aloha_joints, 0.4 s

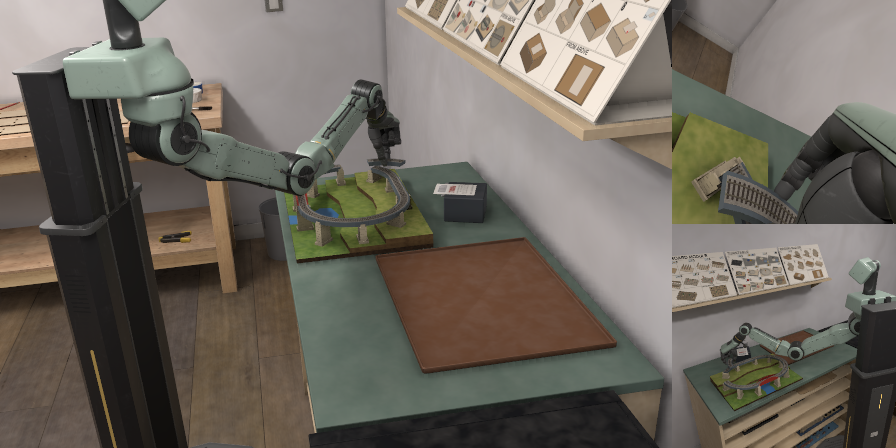R joints -62 55 63 8 -80 -24, 425 718 129, 15 0 -99, 10 99 2, 14, tips 19 32 148, 21 75 150, 8 54 76, -13 52 68. Torso joints 580. Base. Camera 744 -1348 876, -21 88 -42, 98 20 -6
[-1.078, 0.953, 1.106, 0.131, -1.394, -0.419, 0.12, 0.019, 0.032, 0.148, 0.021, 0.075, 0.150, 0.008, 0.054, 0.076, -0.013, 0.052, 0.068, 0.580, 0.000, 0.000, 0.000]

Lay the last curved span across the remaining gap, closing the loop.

[-1.206, 0.958, 1.079, 0.053, -1.358, -0.306, 0.00, 0.021, 0.046, 0.145, 0.023, 0.063, 0.147, 0.008, 0.053, 0.076, -0.013, 0.051, 0.068, 0.580, 0.000, 0.000, 0.000]
